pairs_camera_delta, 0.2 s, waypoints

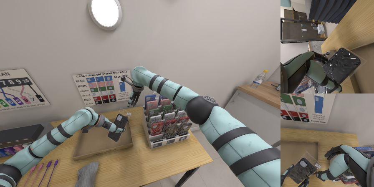R -55 67 564, -42 90 10, 31 4 95, 46, tips 13 10 104, 20 69 105, 6 69 105. L -140 204 571, 24 28 93, -87 -36 34, 76, tips 13 5 105, 18 -84 106, 4 -84 105. Base. Head 6 32. Camera 674, 0 -82 -57

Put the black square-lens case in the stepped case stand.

R: position x=-10 y=+7 z=+5 rotation rx=-2.1 ry=+1.2 rz=+2.6 grip=+1 index index_x=+0 index_y=+0 index_z=+0 middle middle_x=-1 middle_y=+0 middle_z=+0 | L: position x=+2 y=-6 z=-11 rotation rx=+5.0 ry=+4.1 rz=+2.8 grip=-15 thumb thumb_x=-1 thumb_y=-10 thumb_z=+1 index index_x=+0 index_y=+6 index_z=+1 middle middle_x=+0 middle_y=+5 middle_z=+0 | head pan=+0.0 tilt=+0.1
